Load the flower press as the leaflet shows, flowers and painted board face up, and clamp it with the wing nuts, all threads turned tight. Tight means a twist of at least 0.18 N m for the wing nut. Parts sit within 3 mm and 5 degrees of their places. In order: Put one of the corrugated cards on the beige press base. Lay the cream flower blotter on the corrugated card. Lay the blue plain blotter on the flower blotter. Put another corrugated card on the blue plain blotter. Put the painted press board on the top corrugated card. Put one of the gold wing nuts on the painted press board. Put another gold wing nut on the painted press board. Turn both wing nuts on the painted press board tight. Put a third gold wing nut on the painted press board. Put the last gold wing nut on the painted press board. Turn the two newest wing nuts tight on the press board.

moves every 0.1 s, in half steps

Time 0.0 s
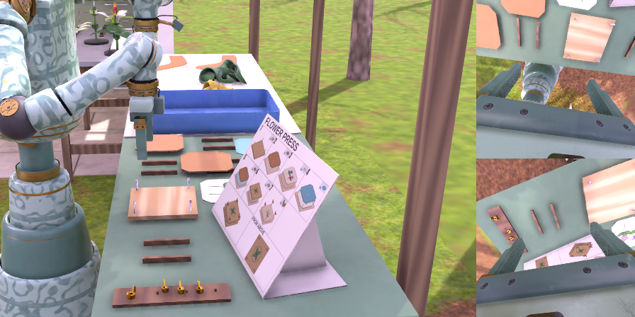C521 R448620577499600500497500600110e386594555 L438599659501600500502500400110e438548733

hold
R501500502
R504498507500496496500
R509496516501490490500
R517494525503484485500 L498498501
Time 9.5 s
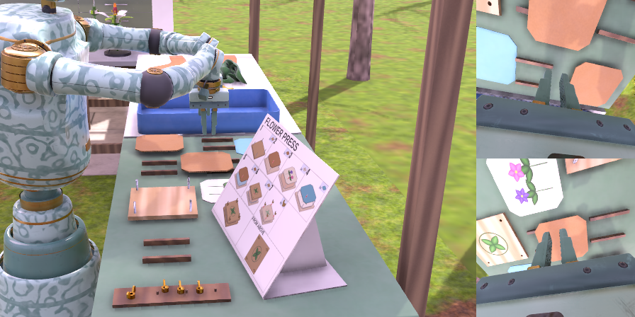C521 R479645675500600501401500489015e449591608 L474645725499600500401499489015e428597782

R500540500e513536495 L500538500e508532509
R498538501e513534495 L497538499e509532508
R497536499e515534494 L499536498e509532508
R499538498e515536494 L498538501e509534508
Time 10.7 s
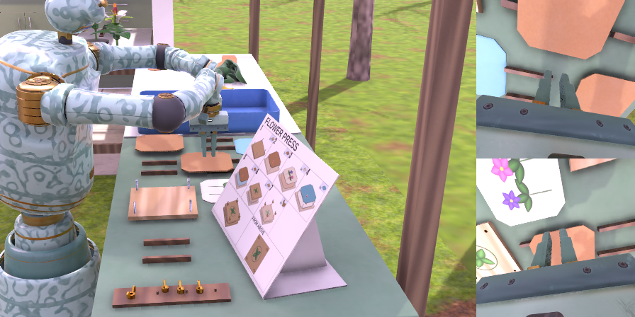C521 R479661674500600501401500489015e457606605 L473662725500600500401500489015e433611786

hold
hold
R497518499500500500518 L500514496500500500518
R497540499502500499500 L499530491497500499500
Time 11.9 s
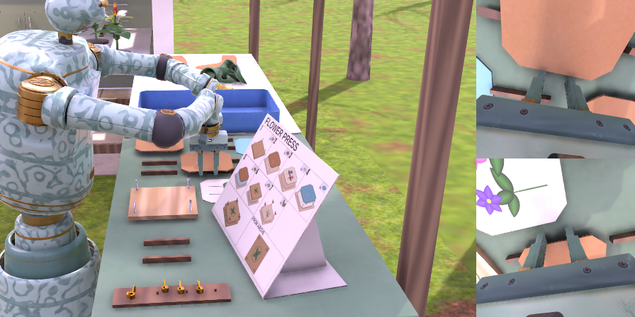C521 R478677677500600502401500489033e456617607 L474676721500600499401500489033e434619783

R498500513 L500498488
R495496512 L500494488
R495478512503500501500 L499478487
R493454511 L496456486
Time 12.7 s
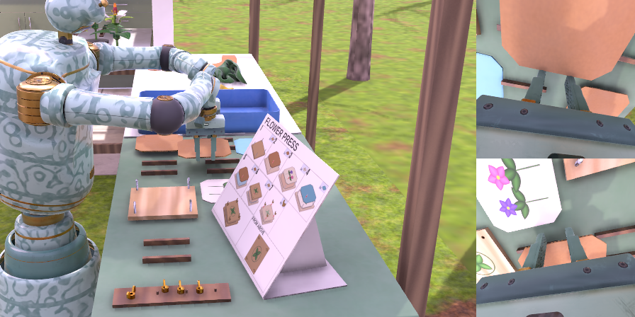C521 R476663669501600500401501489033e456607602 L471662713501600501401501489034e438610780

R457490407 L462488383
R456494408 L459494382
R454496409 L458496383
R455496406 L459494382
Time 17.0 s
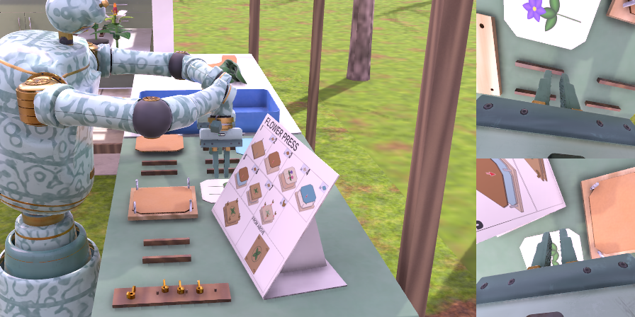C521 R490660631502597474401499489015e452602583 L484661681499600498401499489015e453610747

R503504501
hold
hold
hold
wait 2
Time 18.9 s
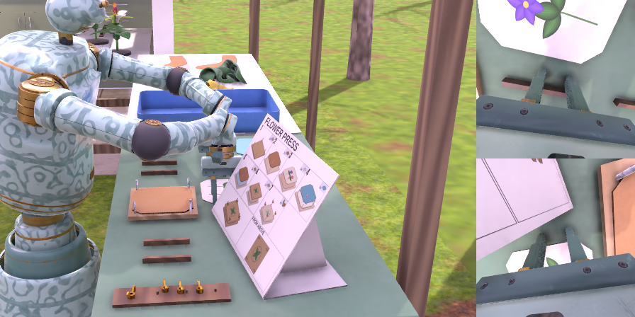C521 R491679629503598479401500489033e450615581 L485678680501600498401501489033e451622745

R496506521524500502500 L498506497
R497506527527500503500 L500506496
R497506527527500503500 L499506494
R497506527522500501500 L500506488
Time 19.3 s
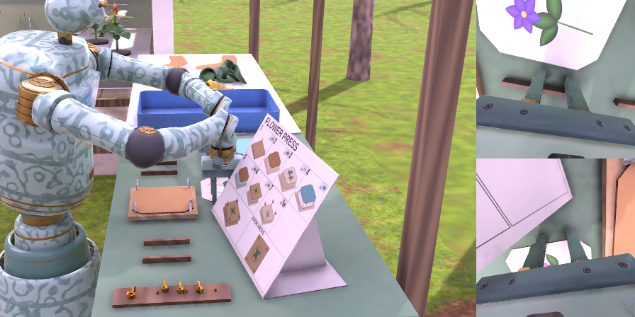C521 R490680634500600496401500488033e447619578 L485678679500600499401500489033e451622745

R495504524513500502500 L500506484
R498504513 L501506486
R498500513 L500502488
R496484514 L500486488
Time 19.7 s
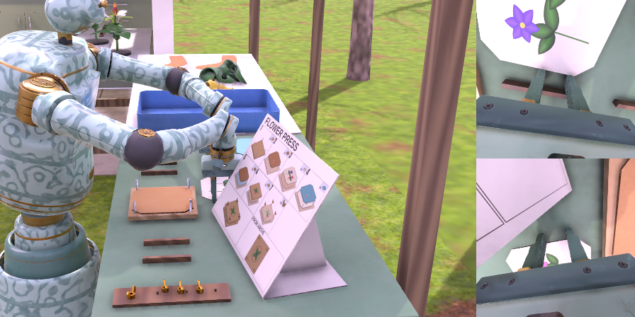C521 R490680635500600500401500489034e447619578 L485678679500600500401500490034e451622744

R495462512 L500464488
R493436511 L497436488495498499500
R489424509 L494422485
R470434496 L475430473
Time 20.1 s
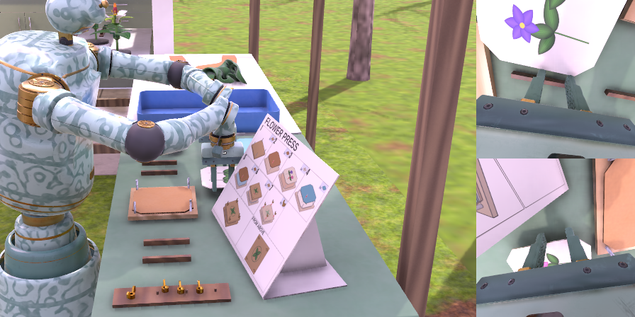C521 R490669635500600500401500489034e448613576 L485668678501600500401501490034e453615744

R448450482 L454446457
R427470466 L434468441
R413486458 L419484432
R406496453 L412492428
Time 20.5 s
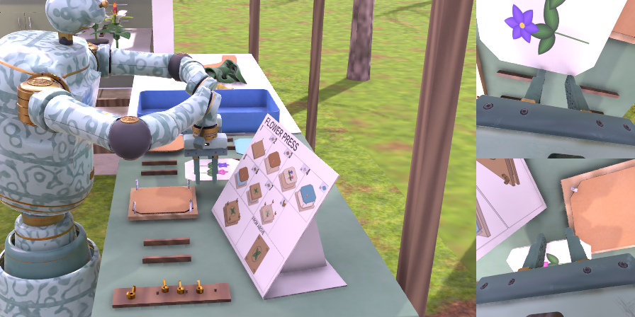C521 R477662626501600499401501490034e440608563 L472661669501600500401501490034e454609740

R406498453 L412492428
R406498453 L410494429
R406496453 L412492428e499496443
R409498455 L416494431
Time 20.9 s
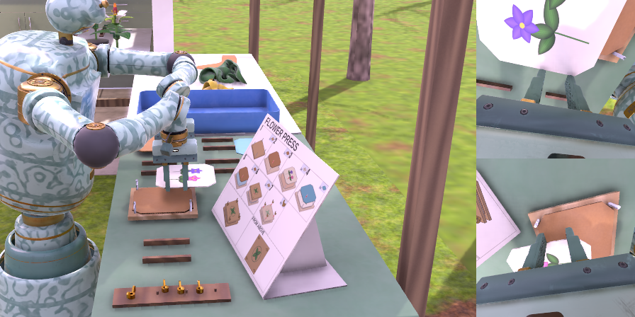C521 R459661613501600500401501489034e425607549 L453661657501600500401501490034e454606730

R420500461 L427496438
R440508477 L448504454
R464514493 L470512469
R481512504 L489508481
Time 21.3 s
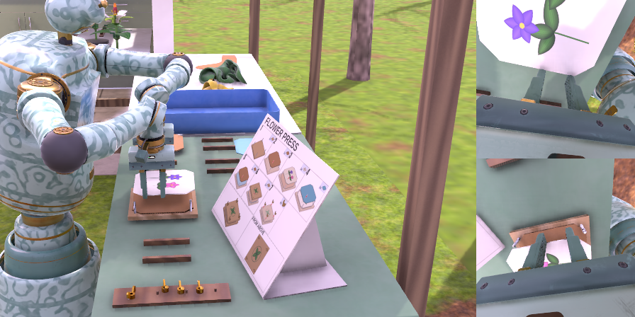C521 R447663605501600500401501489034e412607542 L441662649500600500401501490034e453606721

L497500488
hold
hold
R494510513 L498508489
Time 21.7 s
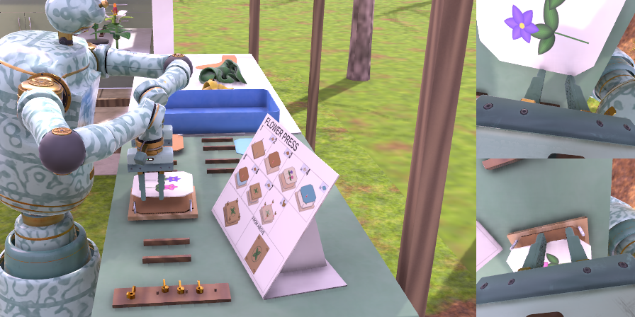C521 R446664605501600500401501489034e412607541 L441663648500600500401500490034e453606720

R494522513505496501500 L497518490497496499500
R494530513 L497524490
R494532513 L498528489
R494530513 L501528490
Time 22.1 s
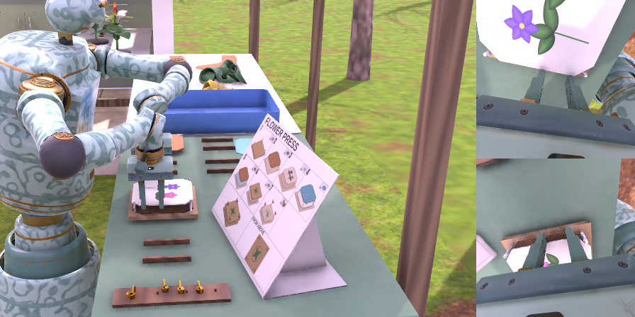C521 R446671605501600500401501488034e411609541 L440669648500600501401500489034e453610720

R494526513 L501524490
R494520513 L501518490
R494514513 L501512490
L501506490
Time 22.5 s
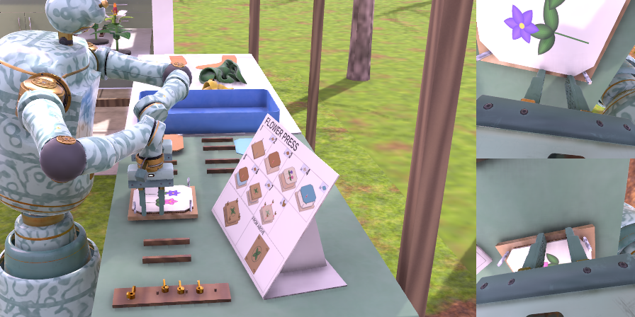C521 R446675605501600500401501488034e412611542 L440673648500600501401500489034e452613720

R494502513
L501498490
R494500513506498503500
hold
hold
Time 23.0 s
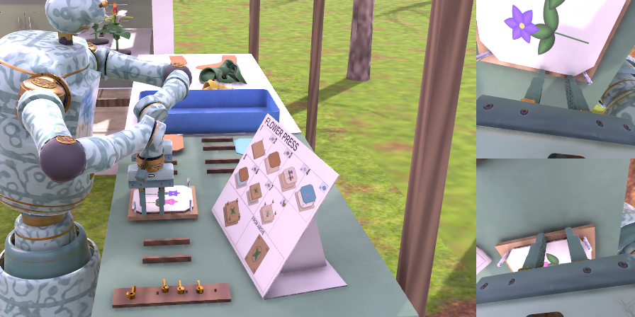C521 R446675605500600500401500488034e411611541 L440673648500600501401500489034e452613720

R497500506503498501500 L500500496497498499500
R500498500500500500500 L500498500500500500500
R500492493 L498492508
R502480487500500500482 L498480513497500499482e503494517
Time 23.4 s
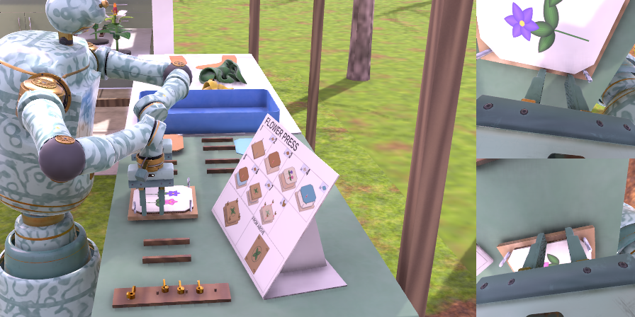C521 R447674604500600500401500488032e411611541 L440672649500600501401500489033e453612720

R504450495 L505450516e505472520
R513428511 L517430520500502500500e507452524
R539444540500506500500 L548444546500506500500e507468552
R564474567501510502500 L580474574500510500500e505496580
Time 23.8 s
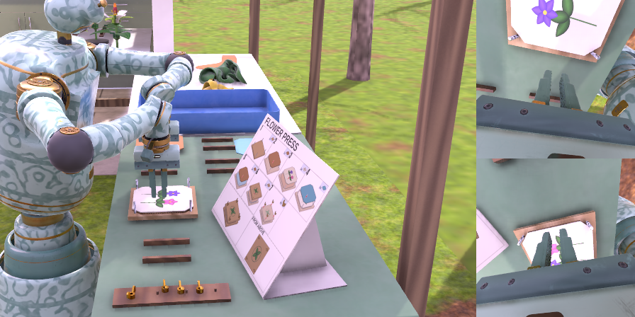C521 R452662608501600500400501491015e416607543 L447661657500600500400500492015e454606727

R579490584501512502500 L596492590500510500500e499512591
R581492587500512500500 L601496594500512500500
R578492587499512498500 L599496591500512500500
R577492585501512497500 L598496589502512499500
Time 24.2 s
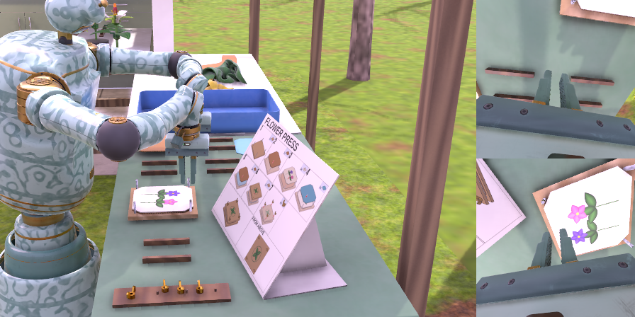C521 R470661627500600500400500500015e437607560 L469660676500600500400500501015e453609746

R578492587501512497500 L601496590502512499500
R578494587502512499500 L601496590499512498500
R579494588502512499500 L602496591499512498500
R579494588501512497500 L601496590501510497500
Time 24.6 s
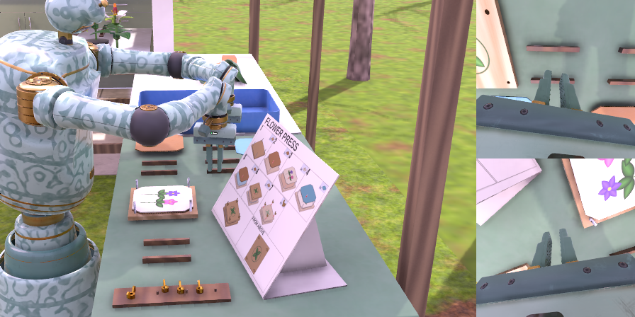C521 R487660646499600500400499509015e450606580 L491659696499600499401499510015e450611756

R580494586501512497500 L601496587501510497500
R578494582501512497500 L599496583501510497500
R569494566501510497500 L588496567501510497500
R557496546501506497500 L570496545
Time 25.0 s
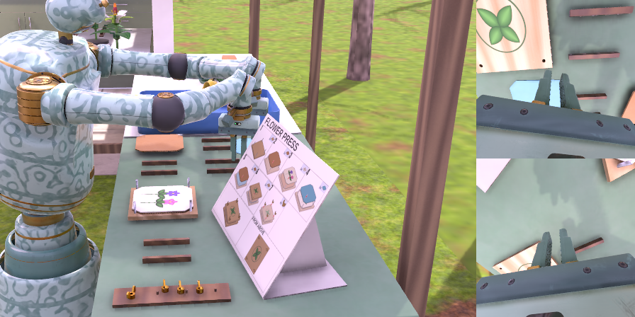C521 R502659662499600500401499517015e457605603 L511659712499600499401499517015e451612754

R543498526 L551496524
R529500511501502497500 L533498509502502496500
R525508504 L524506502
R522516501 L521514500
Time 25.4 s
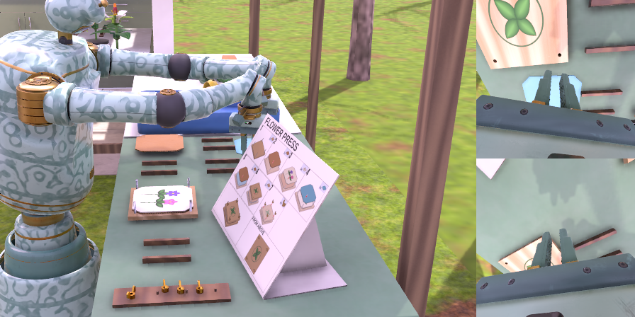C521 R509660664499600500402499518015e457606613 L518660715500600500402500518015e453611747

R512514500 L513512499
hold
hold
hold
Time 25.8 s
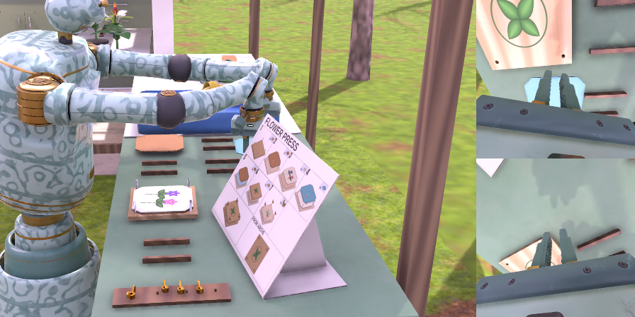C521 R510661664500600500402500518015e457607615 L519661715500600500402500518015e453611744

hold
hold
R500498500 B501501503
B504504513
B507509526
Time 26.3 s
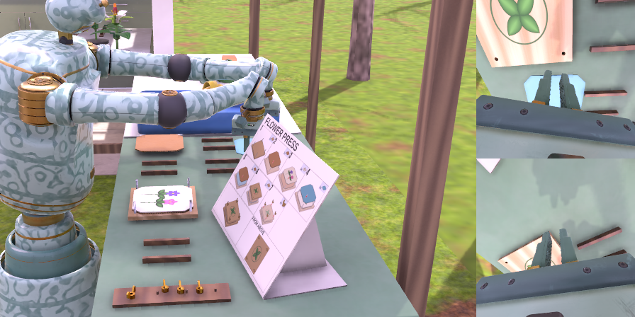C521 R511661667500600501401500516015e459607617 L519661717500600500401500517015e452611747

L500502504 B510513538
B513515546
B514516551
B514517550
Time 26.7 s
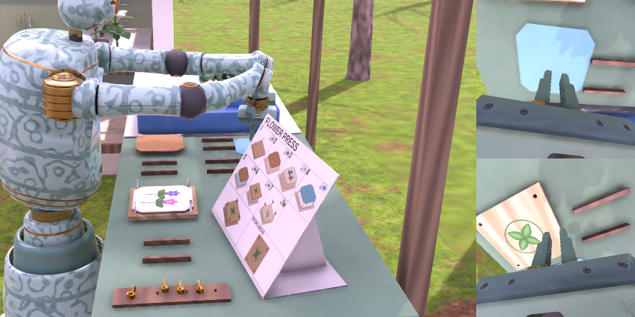C521 R515661695500600500400500503015e470607638 L517661746500600500400500503015e447611766

B512516545
B510512537
B507508526
B504504513
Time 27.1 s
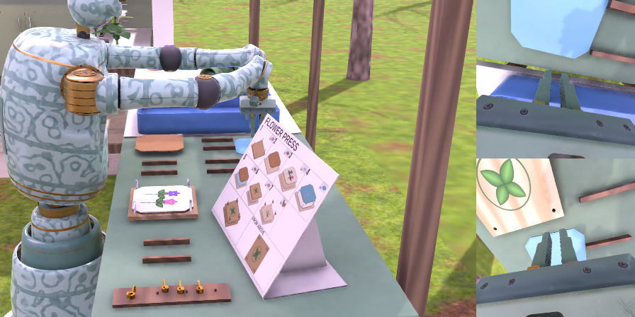C521 R516661719500600500400500492015e477607657 L512661770500600500400500492015e440611781

hold
hold
hold
hold
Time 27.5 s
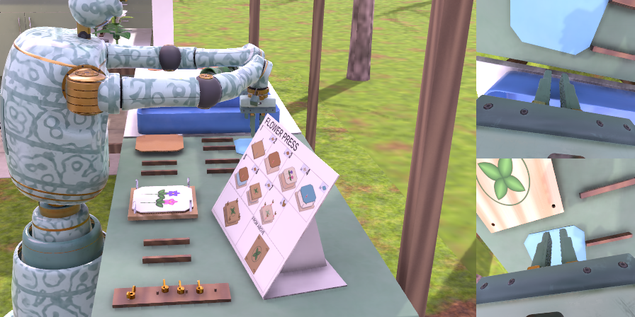C521 R516661720500600500400500491015e477607658 L511661771500600500400500492015e439611782

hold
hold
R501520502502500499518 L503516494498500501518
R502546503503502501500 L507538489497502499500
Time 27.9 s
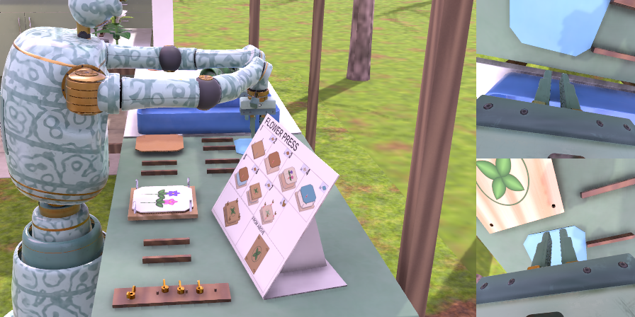C521 R516664720500600501400500492029e477608658 L512664770500600499400500492015e440611781

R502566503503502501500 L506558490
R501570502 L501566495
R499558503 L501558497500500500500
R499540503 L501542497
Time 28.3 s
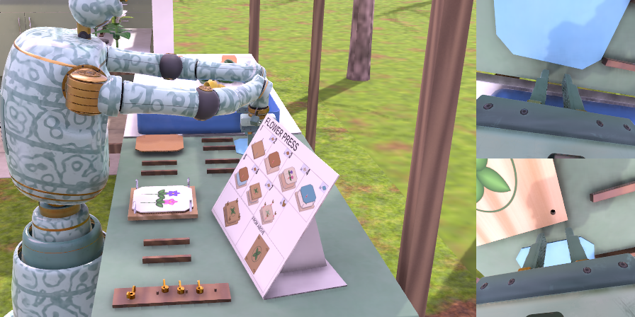C521 R516678721499600502400500492033e476616660 L513677769500600498400500492033e440617777

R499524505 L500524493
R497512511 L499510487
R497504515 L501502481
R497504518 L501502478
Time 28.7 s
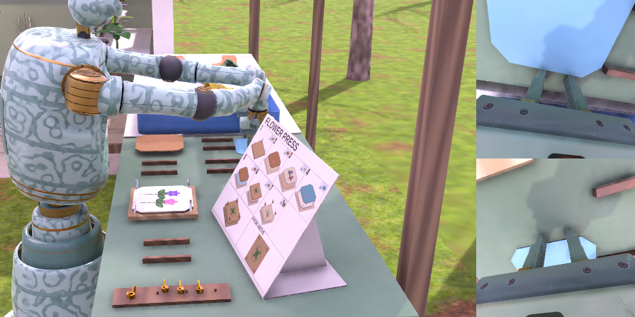C521 R516680723500600501400500492034e474617663 L513679766500600499400500492033e441619774

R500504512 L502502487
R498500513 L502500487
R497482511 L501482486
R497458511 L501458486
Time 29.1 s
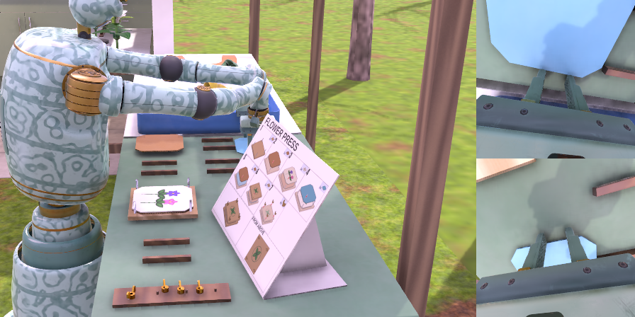C521 R516678723500600500400500492034e474617664 L513677766500600500400500492033e441619775

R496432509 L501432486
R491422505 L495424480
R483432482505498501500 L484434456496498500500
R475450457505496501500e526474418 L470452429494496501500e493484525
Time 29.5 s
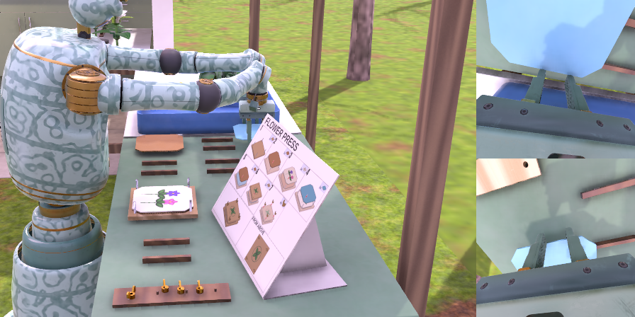C521 R515664719500600500400500491034e477610658 L511663762500600501400500491033e440613778

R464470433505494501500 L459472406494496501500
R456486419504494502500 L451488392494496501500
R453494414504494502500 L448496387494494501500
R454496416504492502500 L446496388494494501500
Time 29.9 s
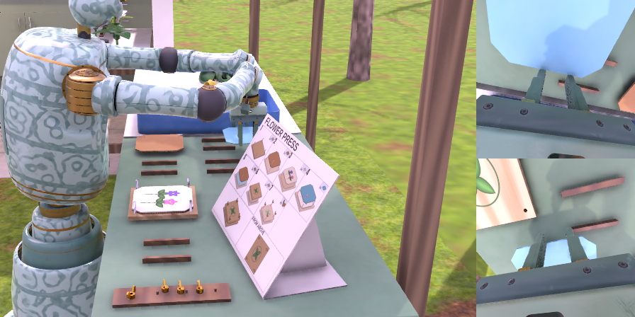C521 R507662700501600501401501486034e481608634 L501661743500600501401500486034e439613781

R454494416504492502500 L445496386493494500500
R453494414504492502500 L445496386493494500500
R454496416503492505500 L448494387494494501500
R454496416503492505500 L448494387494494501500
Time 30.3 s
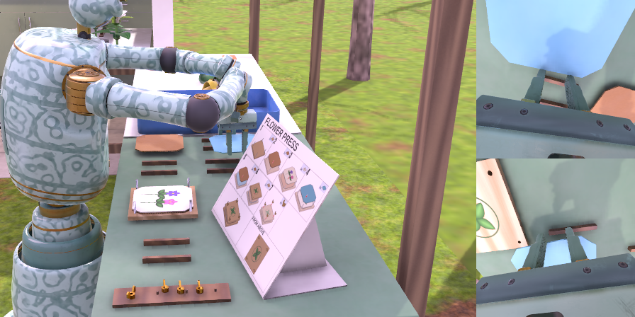C521 R499662679501600500402501481034e477608612 L490661722500600502402501480034e441611777

R453496414504492502500 L447494385494492501500
R451496415504492502500 L445494386493492500500
R452496417505492504500 L446494388493494500500
R453498419505492504500 L447496389493494500500
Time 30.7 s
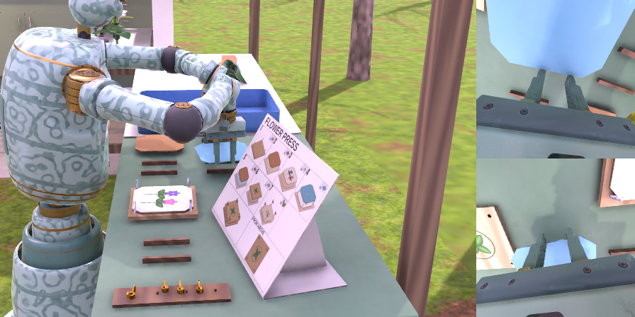C521 R490662659501600500403501475034e468608592 L479661701500600501403501475034e444609767

R455498422505492504500 L452496394493492500500
R459500434504494502500 L456496405493494500500
R466506457504496502500 L468504429493496500500
R477512481505496504500 L482512453
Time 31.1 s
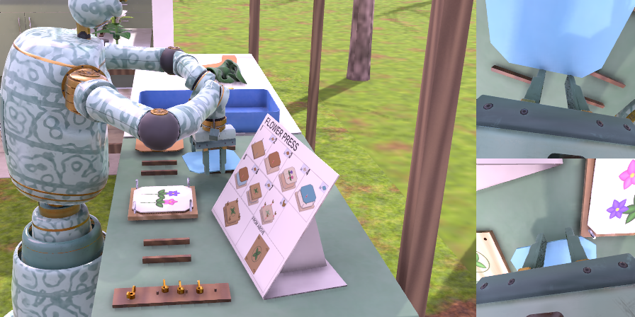C521 R484663644501600500404501471034e456607578 L472662686500600501404500472034e446607755

R486510499 L491510473493498500500
L497500483495498499500
R491498512504500502500 L499496487
hold
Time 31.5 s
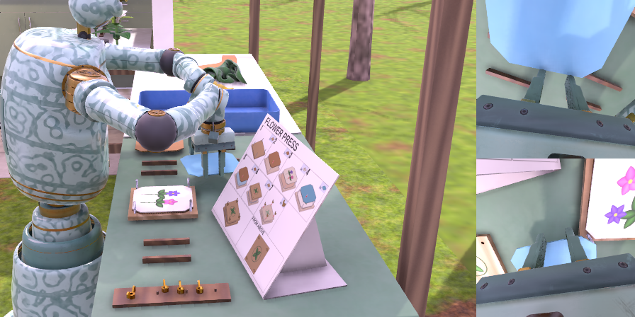C521 R484664643501600499404501471034e454608577 L471663685500600501404500471034e446608753

R492498514
hold
B493497493
B481492482
B469488471
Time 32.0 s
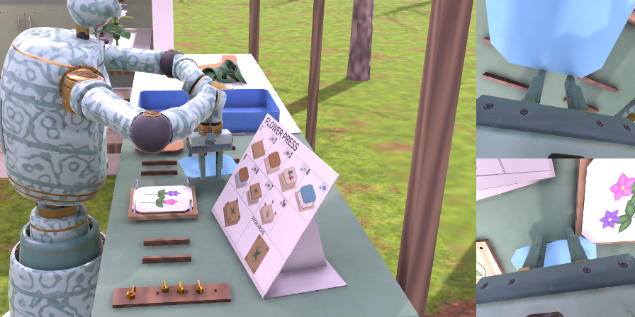C521 R480664638500600499404500473034e449608572 L468663680499600500404499473034e445608749

B461485463
B458483459
B459484461
B466487467
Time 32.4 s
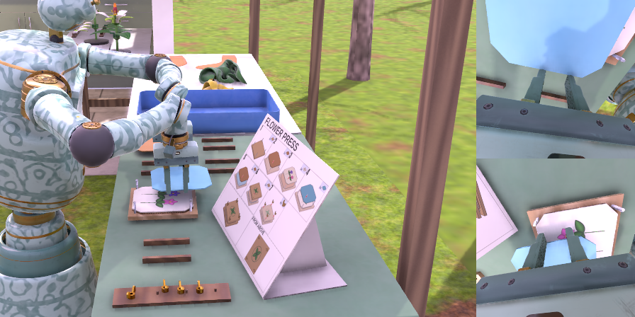C521 R458664613501600499401501485034e420608552 L451663656500600501401500485034e436608728

B477491477
B489495489
hold
hold
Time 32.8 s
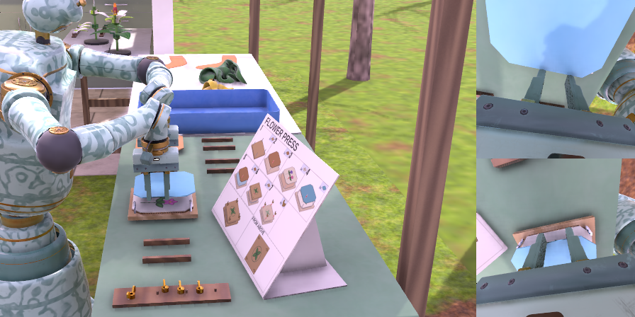C521 R450664605501600499401501489034e410608545 L445663648500600501401500489034e433608720

hold
hold
hold
hold
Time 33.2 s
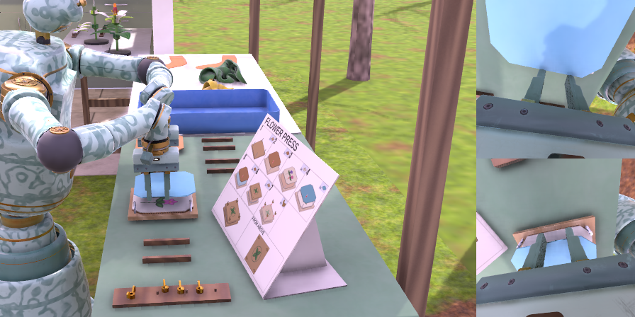C521 R450664605501600499401501489034e410608545 L445663648500600501401500489034e433608720

R488506516 L491504489
R482516517 L487512489
R486524515 L490522490
R491528517 L496528489
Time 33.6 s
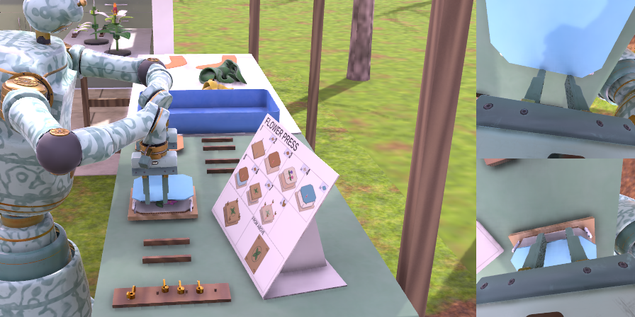C521 R449667605501600499401501489034e409609545 L444666649500600501401500489034e433610721

R495528515 L497528488
R493526516 L497522488
R493520516 L497518488
R493512516 L497512488
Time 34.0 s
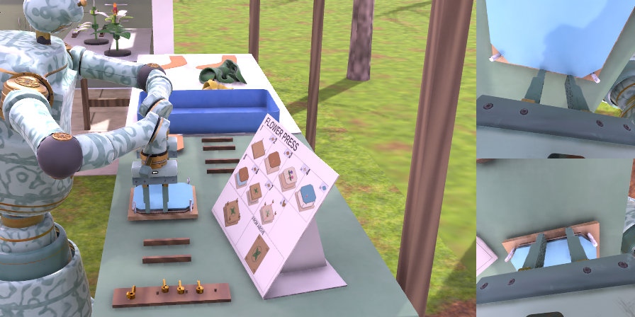C521 R449673605501600499401501489034e409611545 L444672649500600501401500489034e432614721

R495506515
L497498488
L497498488
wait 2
R496498509504500500500 L499498494497500499500
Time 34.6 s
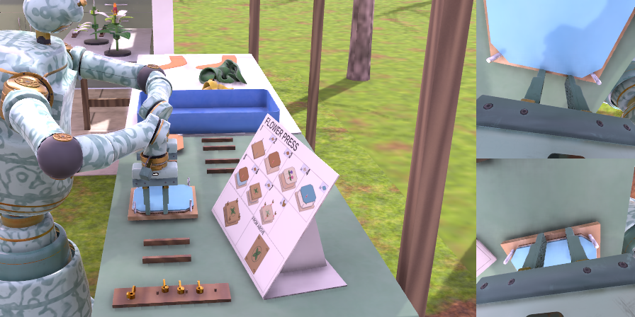C521 R449674605500600499401500489033e409612545 L444673649500600501401500489034e432615721

R498496501502500499500 L499498498500500500500
R499492494 L500494504
R500482488500500500482 L498482513499500498481
R500456496 L498454517
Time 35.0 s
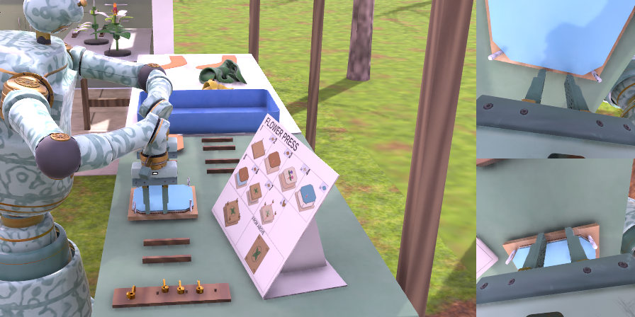C521 R449672604500600499401500489032e408611545 L444671650500600501401500489019e433614722

R497434515 L496434525
R491446561 L492446565
R489472604 L487472605
R488488627 L487490628499498503500e493498627
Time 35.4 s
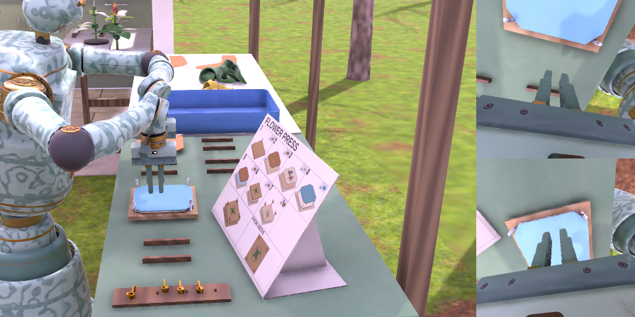C521 R448662616501600499401501489015e417608550 L442661663501600501401501489015e434606736

R487494628 L484496632e480506629
R483494630 L481496634501500502500e468504632
R484494632503500501500 L481496634
R486496631 L482498633501500502500
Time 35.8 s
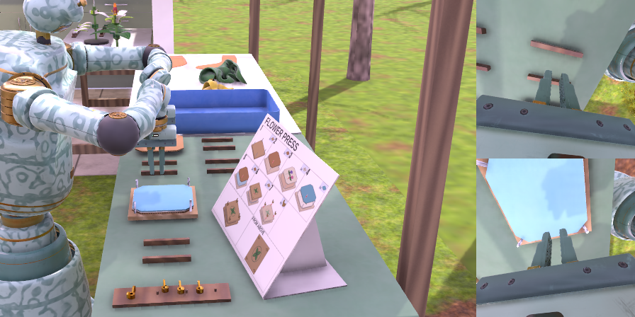C521 R445661644500600499401500489015e437607572 L439660691501600500401501489015e427607764

R487494628 L484496632
R485494629 L482496633
R485494629 L481498631e410508603
R485494629 L484498632
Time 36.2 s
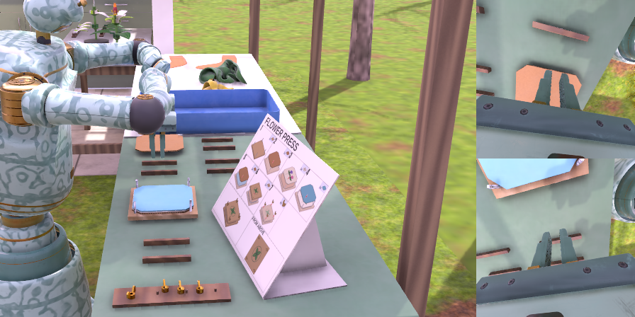C521 R442660671500600499401500489015e446604600 L436659720501600500401501488015e410607788

R485494629 L484496632501500502500
R485496629e496502625 L484496632
R487496628e485508622 L483496630
R488496615 L485498617
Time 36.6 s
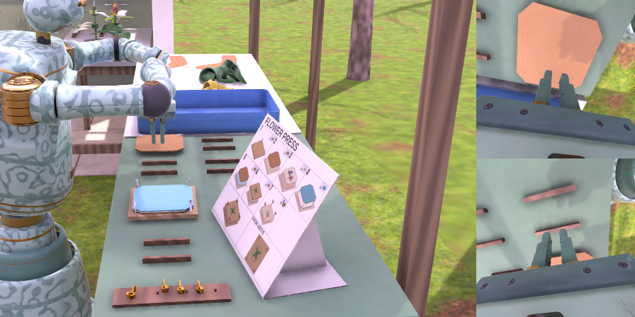C521 R439659699500600498401500489015e446603628 L433659748500600500401500488015e387607804

R490498598 L487500600
R494506566 L492508570
R500514535 L496514537502500499500
R503512512 L497512515
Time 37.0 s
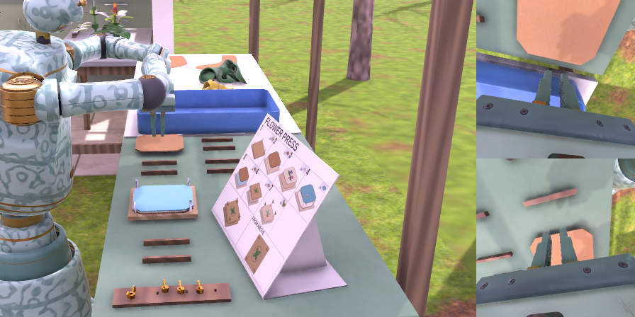C521 R437660714500600499401500489015e441604642 L431660763500600500401500489015e374607808

R500504504
hold
hold
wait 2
R499498498
